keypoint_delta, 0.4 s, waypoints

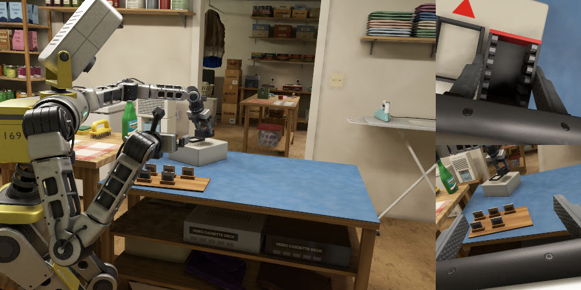R -137 234 1084, 19 7 98, 98 -1 -19, 110. L -46 347 1797, 30 88 38, 79 -1 -61, 59. Base. Camera 1280, 1 22 97, 100 -5 0

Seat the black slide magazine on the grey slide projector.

L478502522497500502504500496 B500500500
